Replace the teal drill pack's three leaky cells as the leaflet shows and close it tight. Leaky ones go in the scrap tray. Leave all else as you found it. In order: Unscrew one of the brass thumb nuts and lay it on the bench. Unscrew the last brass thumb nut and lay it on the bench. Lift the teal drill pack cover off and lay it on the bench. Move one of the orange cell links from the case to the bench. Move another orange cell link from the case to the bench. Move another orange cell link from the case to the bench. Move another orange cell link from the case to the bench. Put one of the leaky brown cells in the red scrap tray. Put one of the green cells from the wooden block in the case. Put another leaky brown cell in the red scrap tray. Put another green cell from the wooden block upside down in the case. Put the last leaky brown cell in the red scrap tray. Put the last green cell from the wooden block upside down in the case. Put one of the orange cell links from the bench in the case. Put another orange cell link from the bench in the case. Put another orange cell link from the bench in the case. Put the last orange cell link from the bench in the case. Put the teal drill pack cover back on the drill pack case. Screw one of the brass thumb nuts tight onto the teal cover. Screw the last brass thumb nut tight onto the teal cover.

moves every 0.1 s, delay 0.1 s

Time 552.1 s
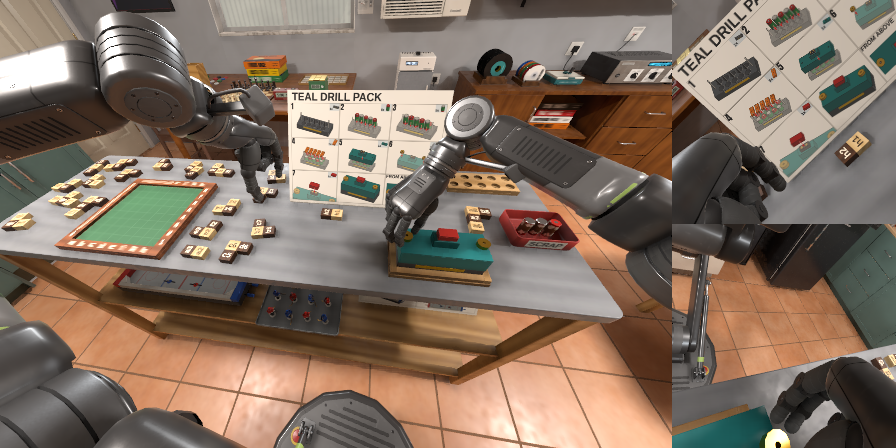C547 R534594324499600500426499432032t515523624i523570625m506571625r490540566l479539560e591554280 L467566335500600500468500405039t515491624i515417625m507457574r490460566l478461560e384529289 E518540

R501499499500464499500e467486514
R502498498500481498500
hold
R501499499501499499500
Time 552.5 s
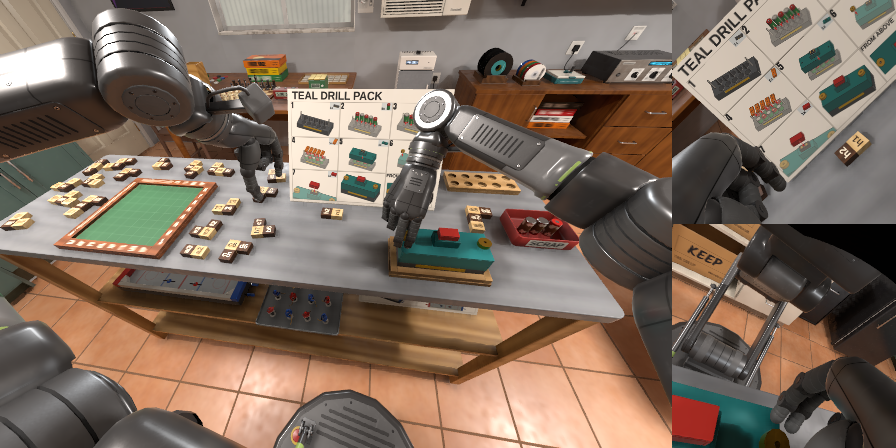C547 R535593324499600499452499413032t515523624i523570625m506571625r490540566l479539560e583551283 L467566335500600500468500405039t515491624i515416625m507457574r490460566l478461560e384529289 E518540

hold
hold
hold
hold
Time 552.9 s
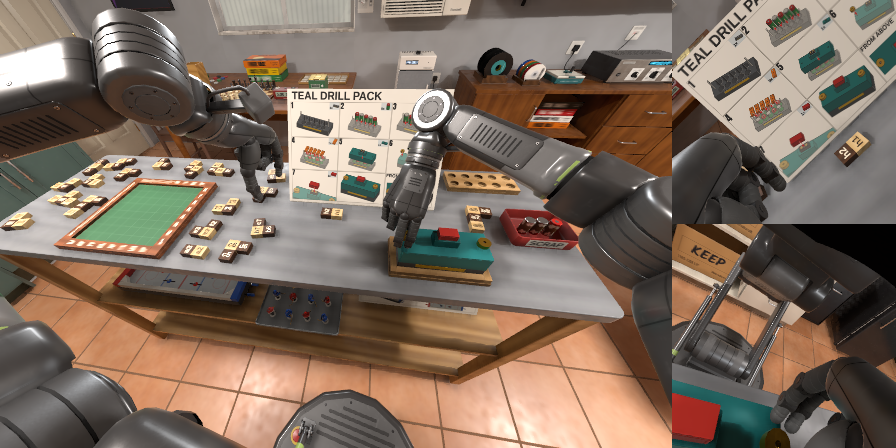C547 R534594324500600500452500412032t515523624i523570625m506571625r490540566l479539560e583550284 L467566335500600500468500405039t515491624i515417625m507457574r490460566l478461560e384529289 E518540

R501499498500501500500t500503500i501497500m500496500
Rt500504500i501496500m500495500
R501499498500502500500t500504500i500495500m500495500
R501499499500502500500t500504500i500495500m500495500
R501499499500503500500t500503500i500495500m500495500
